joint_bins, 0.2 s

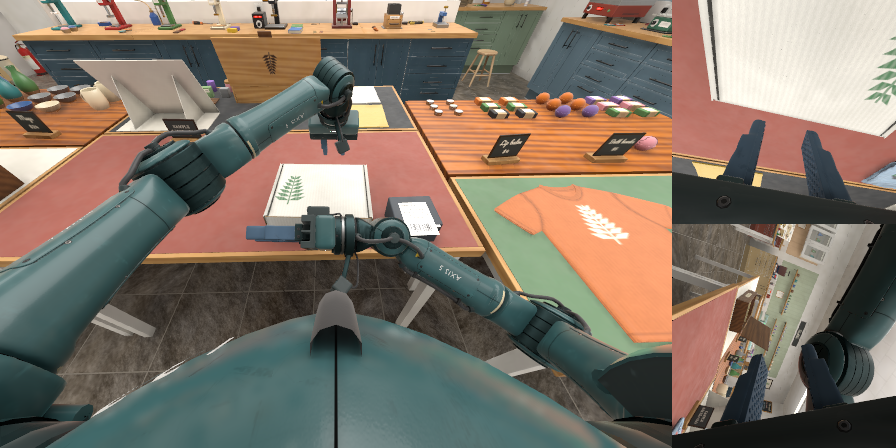R joints 32 24 -55 118 -84 30 9, 333 124 219, -1 100 4, -54 -4 84, 34. L joints 81 0 -67 52 -130 84 46, 660 5 177, 43 0 -90, 1 100 1, 36. Torso joints 376. Base. Head 0 49. Camera 107 0 502, 66 0 -75, 0 -100 0

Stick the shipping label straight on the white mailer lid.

96 135 144 133 131 90 128 78 128 128 128 128 128 128 128 84 128 128 128 128 128 128
